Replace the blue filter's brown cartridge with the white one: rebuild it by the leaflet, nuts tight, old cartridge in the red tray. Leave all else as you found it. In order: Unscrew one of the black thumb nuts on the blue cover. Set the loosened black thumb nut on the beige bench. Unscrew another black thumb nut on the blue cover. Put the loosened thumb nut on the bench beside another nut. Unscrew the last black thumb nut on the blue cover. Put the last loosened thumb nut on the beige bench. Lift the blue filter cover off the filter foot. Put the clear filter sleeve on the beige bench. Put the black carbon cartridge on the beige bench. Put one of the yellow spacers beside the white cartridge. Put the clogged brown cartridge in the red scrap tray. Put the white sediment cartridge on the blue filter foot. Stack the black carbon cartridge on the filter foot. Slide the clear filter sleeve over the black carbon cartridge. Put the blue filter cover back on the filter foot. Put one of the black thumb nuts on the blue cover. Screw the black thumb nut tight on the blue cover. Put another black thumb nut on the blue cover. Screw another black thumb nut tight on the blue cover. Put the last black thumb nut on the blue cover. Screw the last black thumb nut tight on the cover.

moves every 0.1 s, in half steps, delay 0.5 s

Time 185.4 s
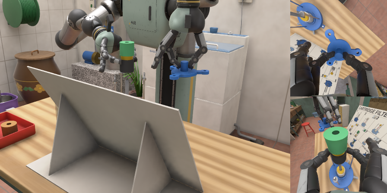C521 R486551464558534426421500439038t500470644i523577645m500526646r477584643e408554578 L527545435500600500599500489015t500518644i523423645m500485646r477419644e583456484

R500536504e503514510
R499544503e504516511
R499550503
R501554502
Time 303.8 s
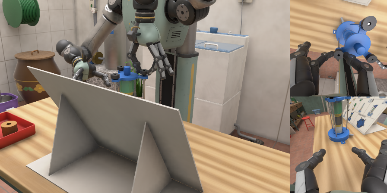C521 R455586504558534426421500439070t500456645i523603629m500543646r477602629e416584629 L500557462500600499420500560020t500520644i523422645m500482646r477415643e569456477

L502498503500522500500
hold
L500496504500500500500
Lt500492497i500501500m500514495r500497498
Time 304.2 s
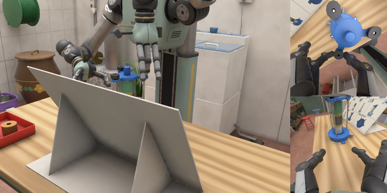C521 R455586504558534426421500439070t500456645i523603629m500543646r477602629e416584629 L500557462500600500486500599020t500520644i523422645m500482646r477415643e568455478

L502498503500498500500t500497499i500501500m500505498r500499499
L502498503500496500500t500501500i500499500m500499500r500499500
Li500499500
Lt500501500r500498499
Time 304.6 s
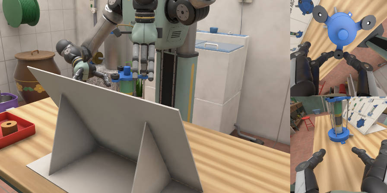C521 R455586504558534426421500439070t500456645i523603629m500543646r477602629e416584629 L500557462500600499504501600020t500520644i523422645m500482646r477415643e568454478

Lt500501500m500500499
L501498502500494500500t500504500i500496498m500497500r500496498
L499498503500458500500t500505500m500495500e500510491
L499496503500420500500t500503500m500496500
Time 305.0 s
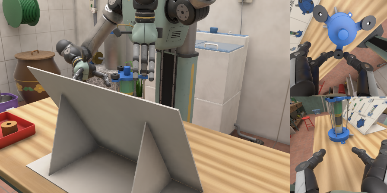C521 R455586504558534426421500439070t500456645i523603629m500543646r477602629e416584629 L500557462500600500503500600023t500521644i523422645m500480647r477417644e568454478

L501498502498400501500i500489493r500493495
L501498502498396501500i500485491r500488491
L502498503500394500500i500484490r500490493
L500496504500394500500i500488492r500492494
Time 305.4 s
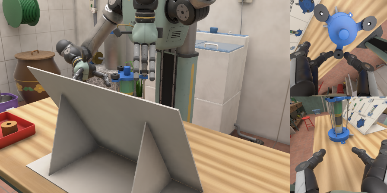C521 R455586504558534426421500439070t500456645i523603629m500543646r477602629e416584629 L500557462500600500497500600027t500523644i523420644m500478646r477414642e568454478

L499498503499394498500i500494495r500490492
L501498502499394498500i500496497e499514487
L501498502498394501500r500493494
L501498502498394501500
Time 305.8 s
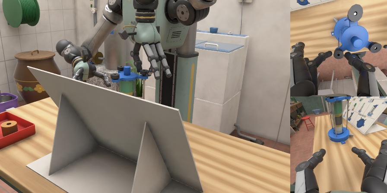C521 R455586504558534426421500439070t500456645i523603629m500543646r477602629e416584629 L500557462500600500430500572032t500526644i523407637m500475646r477409639e569457476

L501498502500394500500i500499499
L499498503500396500500
L499498503500394500500
L501498502500394500500m500501500
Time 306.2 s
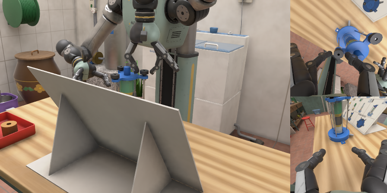C521 R455586504558534426421500439070t500456645i523603629m500543646r477602629e416584629 L500557462500600500400500501032t500526644i523398630m500475646r477400631e570459474

L501496502498396501500t500496500m500504500e500512491
L502496503497402499500
L502498503500438500500m500504500
L499498503500486500500t500496500m500504500
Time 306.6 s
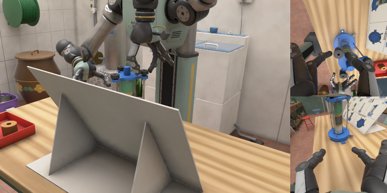C521 R455586504558534426421500439070t500456645i523603629m500543646r477602629e416584629 L500557462500600500429500429032t500526644i523399631m500475646r477397629e571462473

L499498503500540500500t500499500m500504500
L499498503500584500500t500496499i500499499m500508498r500501501
L502498503500604500500t500488496i500502501m500519492r500504503
L502498503500606500500t500480492i500505504m500529486r500507506e495494503
